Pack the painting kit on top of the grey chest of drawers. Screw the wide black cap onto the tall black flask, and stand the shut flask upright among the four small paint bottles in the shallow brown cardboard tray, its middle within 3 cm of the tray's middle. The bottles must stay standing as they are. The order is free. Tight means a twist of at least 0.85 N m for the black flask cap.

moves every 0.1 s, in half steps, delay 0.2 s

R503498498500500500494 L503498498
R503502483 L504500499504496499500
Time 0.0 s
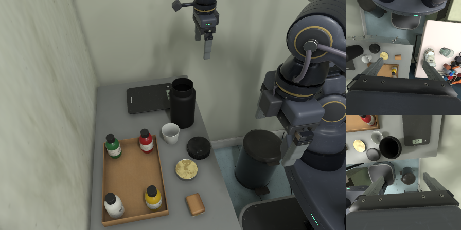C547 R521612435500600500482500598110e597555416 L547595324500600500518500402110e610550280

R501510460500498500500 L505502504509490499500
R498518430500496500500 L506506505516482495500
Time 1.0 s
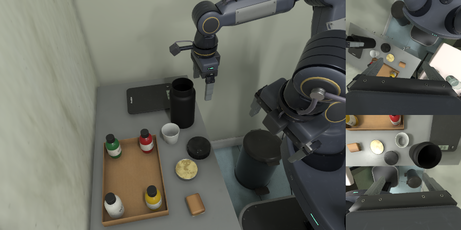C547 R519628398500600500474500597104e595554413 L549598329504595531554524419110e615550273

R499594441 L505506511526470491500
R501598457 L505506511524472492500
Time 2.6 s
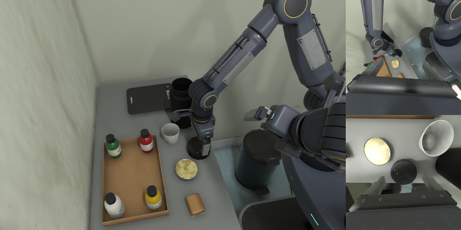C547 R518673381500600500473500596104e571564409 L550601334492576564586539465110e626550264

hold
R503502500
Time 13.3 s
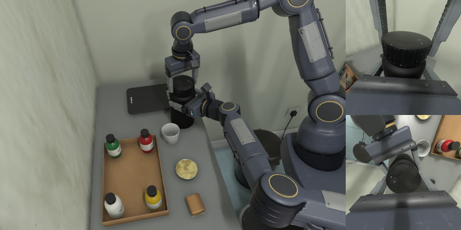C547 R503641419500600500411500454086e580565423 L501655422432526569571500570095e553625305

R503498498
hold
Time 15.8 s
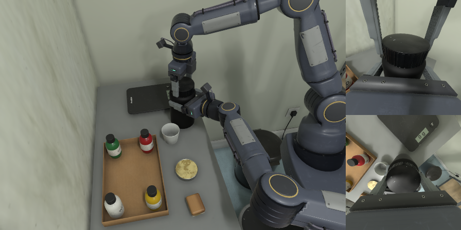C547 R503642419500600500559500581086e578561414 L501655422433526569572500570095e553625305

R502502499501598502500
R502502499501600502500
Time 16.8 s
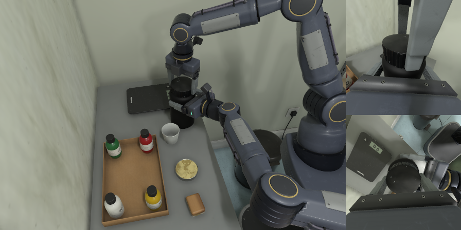C547 R503643419500600500581500442086e577559407 L501655422433526569572500570095e553625305

R502502499502524499500
R502504499500526500500
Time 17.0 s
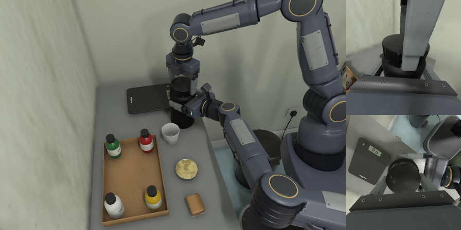C547 R503643419500600500574500433086e577559406 L501655422433526570572500569095e552625305

R503502500500522500500
R503502500501518502500
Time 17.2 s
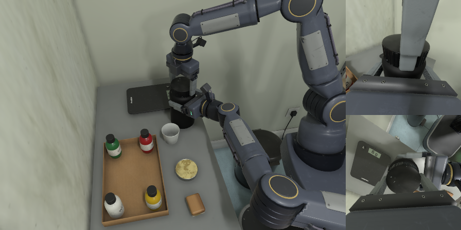C547 R503643419500600500570500429086e577559406 L501655422434526570573500569095e552625305

R502502499502516499500
R502502499502514499500
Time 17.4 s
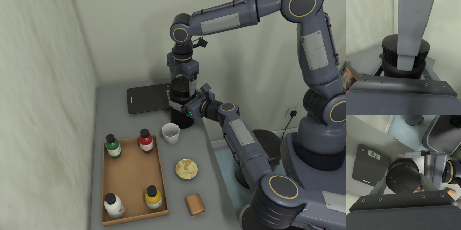C547 R503643419500600500567500426086e577559406 L501655422434526571573500568095e552625305

R502504499500514500500
R503502500500514500500
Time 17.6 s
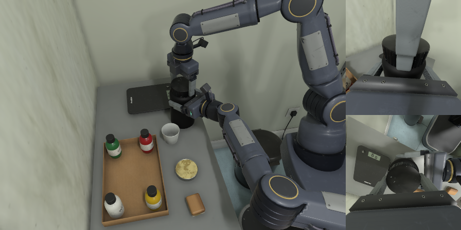C547 R503643419500600500564500423086e577559405 L501655422435526571573500568095e552625304

R502502499500516500500
R502502499502516499500
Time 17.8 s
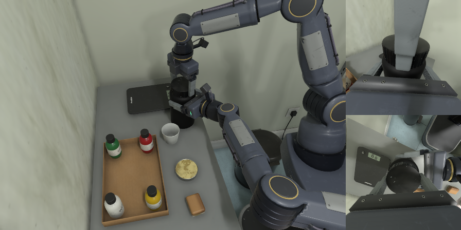C547 R504643419500600500562500422086e577559405 L501655422435526571574500568095e552625304

R502498499500500500500 L502498499500500500500
hold
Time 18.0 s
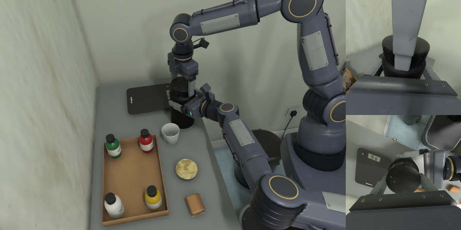C547 R503643419500600500560500420086e577559405 L501655422435526571574500568095e552625304

hold
hold
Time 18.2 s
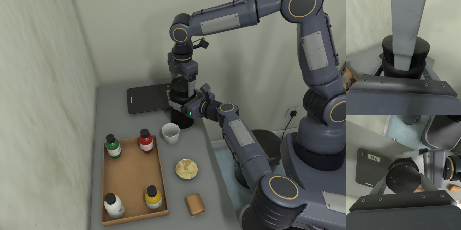C547 R503643419500600500560500420086e577559405 L501655422435526571574500568095e552624304

hold
R503498498500498500514
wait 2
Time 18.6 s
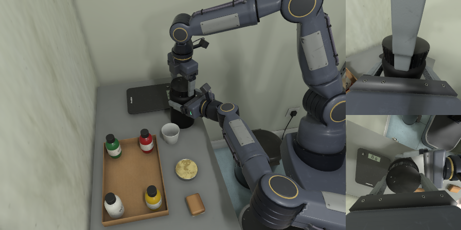C547 R503643419500600500560500420086e577559405 L501655422434526571573500568095e552624304

hold
hold
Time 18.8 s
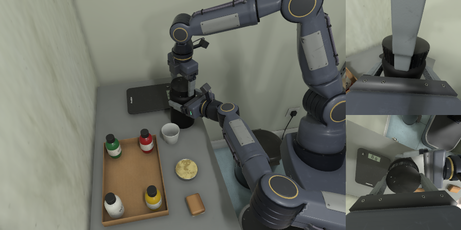C547 R503643419500600500561500420093e577559405 L501655422434526571573500568095e552625305

R502482499
R502460499
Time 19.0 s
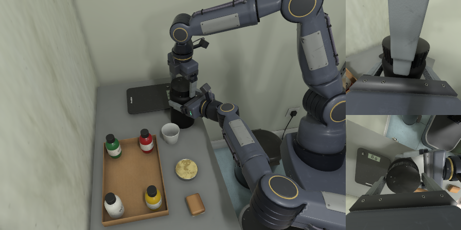C547 R503643419500600500561500421100e577559405 L501655422435526571574500568095e552625304

R506434505
R511416515
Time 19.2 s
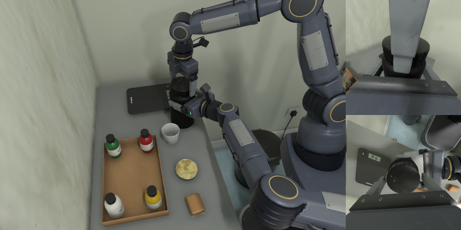C547 R503641419500600499561499421100e577559405 L501655422435526571574500568095e552624304

R520420538
R531444559
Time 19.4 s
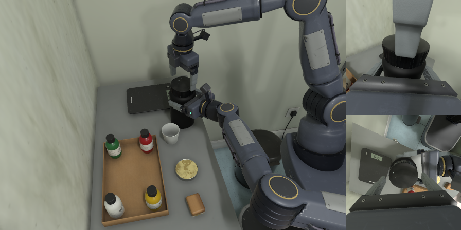C547 R504630421500600500561500421100e580557406 L501655422435526571574500568095e552624304

R537460579 L503480498500498500500
R540468582 L503456498500494500500
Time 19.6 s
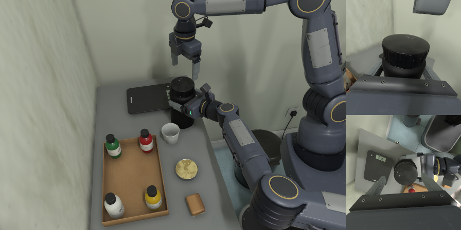C547 R506625425500600500561500421100e582557406 L501655422435526571574500568095e552624304

R538472576 L500426497500492500500
R534476564 L499406496501488502500
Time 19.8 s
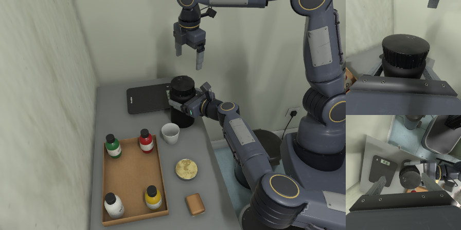C547 R510622434500600499561500421100e584557408 L501652422434526570573500568095e552624304

R525480548 L496396491501486502500
R520486538 L493392483500486500500
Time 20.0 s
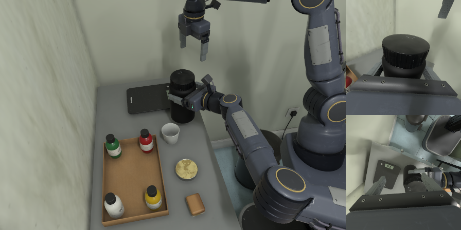C547 R514619442500600499561499421100e586556410 L501644422432526568571500571095e553618305

R512492521 L479412461500488500500
L463430438500488500500
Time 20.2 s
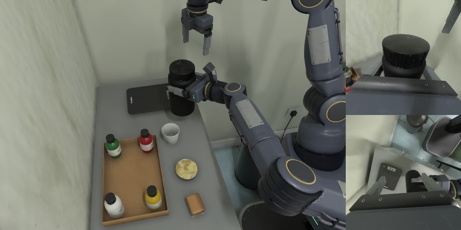C547 R516617447500600499561499421100e587557411 L500633421428526564567500575095e555611306

L449462419500486500500
R500498497 L444482409501486502500
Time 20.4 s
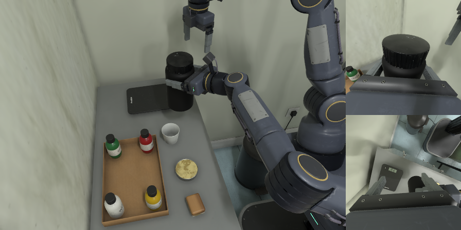C547 R517617449500600499561500421100e587557412 L497624416425526561563500577095e557604305

L442496406501486502500
L440498407500486500500
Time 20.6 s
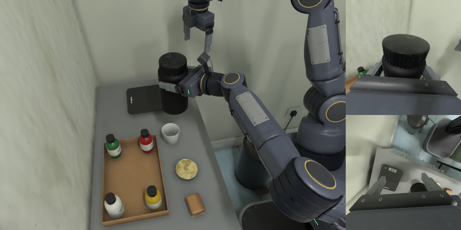C547 R517617449500600499561500421100e587557412 L490621405421526556558500581095e556601296

L443498408500486500500
L443500408500486500500
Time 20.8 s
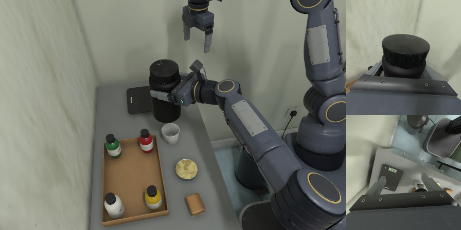C547 R517617449500600499561500421100e587557412 L485621398419526553555500583095e556601293

L444500409500488500500
L441498405500486500500
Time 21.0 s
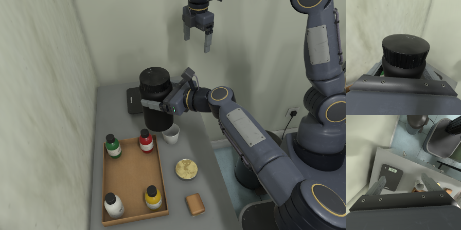C547 R517617449500600499561500421100e587557412 L478621388417526549551500586095e556600287

L445500407500486500500e500510458
L443500408501486502500
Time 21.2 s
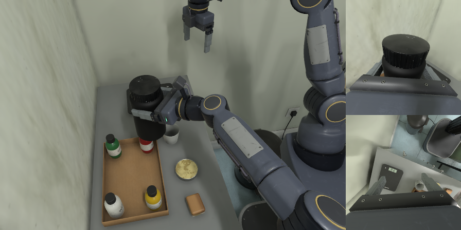C547 R517617449500600499561500421100e587557412 L472621378415526545547500588095e556601282

L444512409501488502500
L451532419498490501500
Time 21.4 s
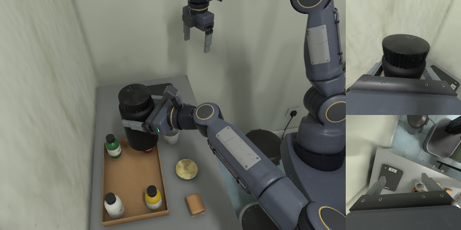C547 R517617449500600499561500421100e587557412 L465621369412526541542500591095e556601278

L468562442500492500500
L484586472
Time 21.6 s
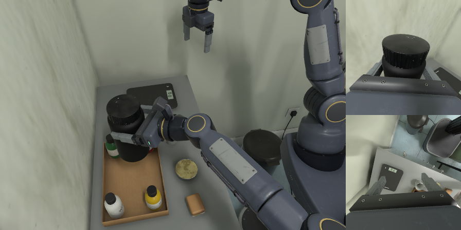C547 R517617449500600500561500421100e587557412 L459623360411526537538500592095e556603274

L498592494
L503580498
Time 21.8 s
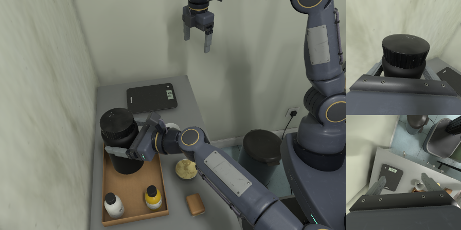C547 R517617449500600500561500421100e587557412 L456631354410526535536500593095e555606271

L503564498
L503546498
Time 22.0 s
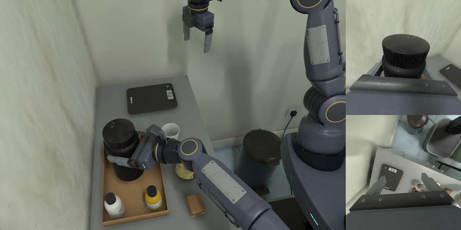C547 R517617449500600499561500421100e587557412 L455641354410526535536500593095e553613270

L503524498
L503508498
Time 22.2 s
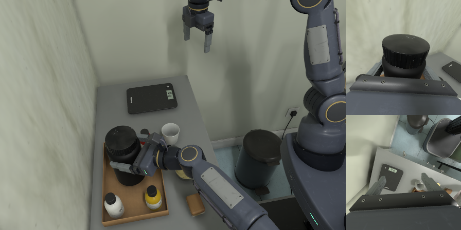C547 R517617449500600500561500421100e587557412 L455647354410526535536500593095e552619270

hold
hold
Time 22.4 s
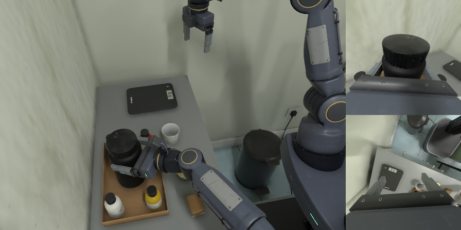C547 R517617449500600500561500421100e587557412 L455650354410526535536500593095e552621269

hold
L502500499
L502504499
L503508500
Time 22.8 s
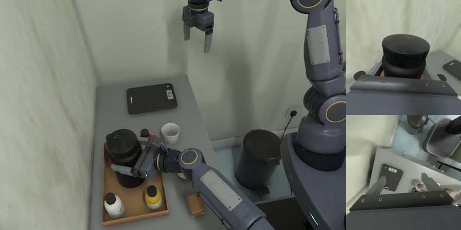C547 R517617449500600500561500421100e587557412 L456650354410526535536500593095e552621269

L503510498
L503510498
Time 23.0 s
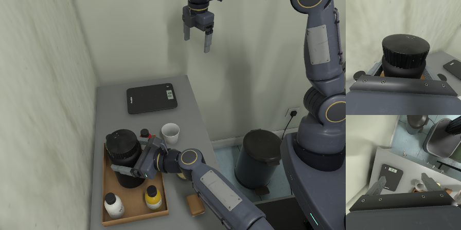C547 R517617449500600500561500421100e587557412 L455651354410526535536500593095e552622270

L503508498
L502508499
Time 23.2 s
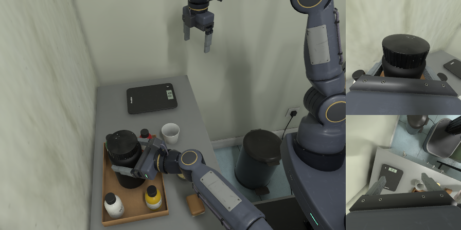C547 R517617449500600500561500421100e587557412 L455652354410526535536500593095e552623270

L502508499
L502510499
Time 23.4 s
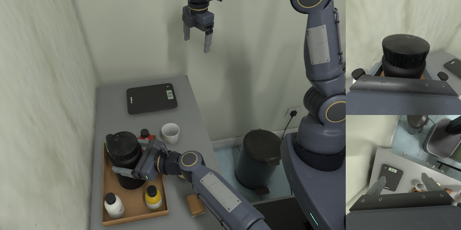C547 R517617449500600500561500421100e587557412 L456653354410526535536500593095e552624270

L502498499
hold
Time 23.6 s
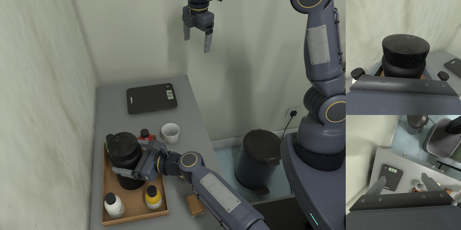C547 R517617449500600500561500421100e587557412 L455654354410526535536500593095e552624270

hold
hold
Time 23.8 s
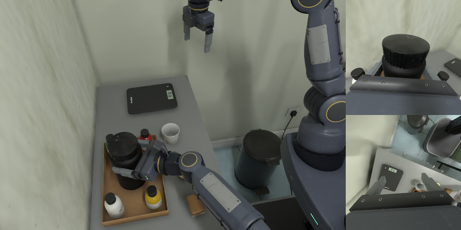C547 R517617449500600500561500421100e587557412 L455654354410526535536500593095e552624270

L503498498
hold
L503498498500500500515
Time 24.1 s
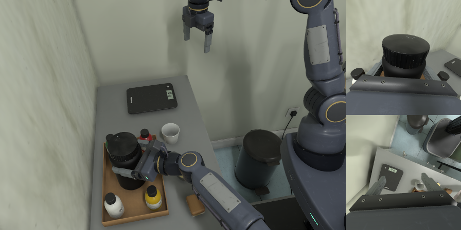C547 R517617449500600500561500421100e586557412 L455654354410526535536500593095e552624270

hold
hold
hold
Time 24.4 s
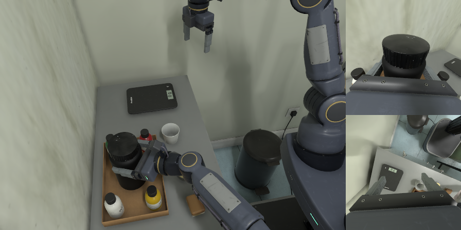C547 R517617449500600500561500421100e587557412 L455654354410526535536500593095e552624270

hold
hold
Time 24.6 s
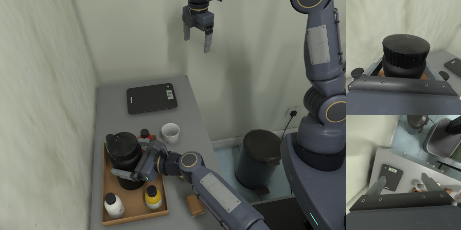C547 R517617449500600500561500421100e587557412 L455654354410526535536500593110e552624270

L508496497
L521492492
L538484485
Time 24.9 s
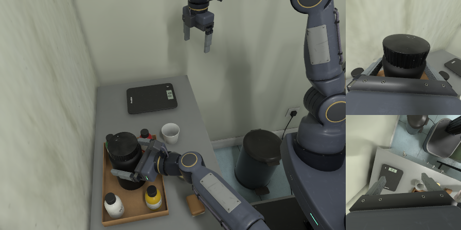C547 R517617449500600500561500421100e587557412 L456654354410526535536500593110e552624270

L560472477
L575464470
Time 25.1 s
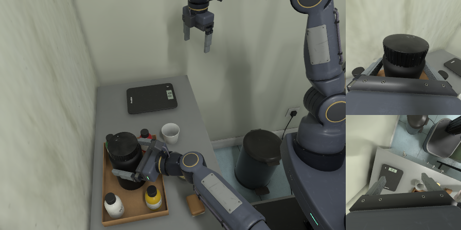C547 R517617449500600499561500421100e587557412 L457653354410526535536500593110e552624268

L581458469
L578456471
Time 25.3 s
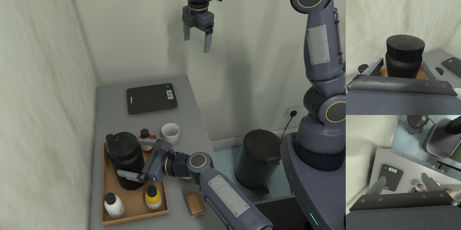C547 R517617449500600499561499421100e587557412 L465650350410526535536500593110e555619260

L576452472
L569452472
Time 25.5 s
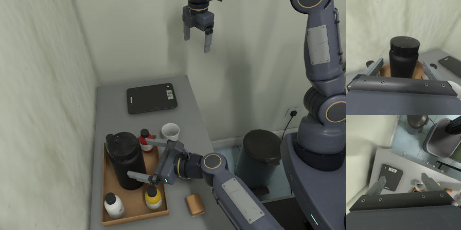C547 R517617449500600499561500421100e586557412 L473645347410526535536500593110e557615254

L558458478
L540472483
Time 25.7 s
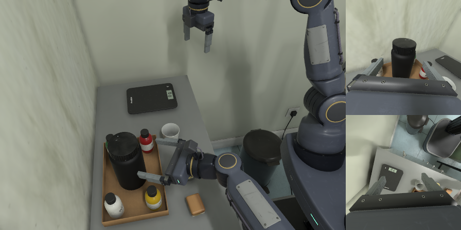C547 R517617449500600499561499421100e586557412 L479642345410526535536500593110e559613252

L520486493
hold
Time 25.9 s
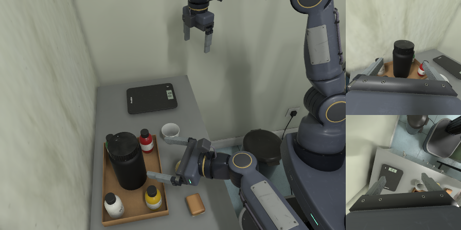C547 R517617449500600499561500421100e586557412 L486637342410526535536500593110e562608249

hold
hold
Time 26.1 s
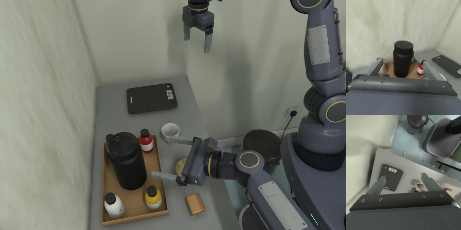C547 R517617449500600499561500421100e586557412 L488636342410526535536500593110e563607247

hold
hold
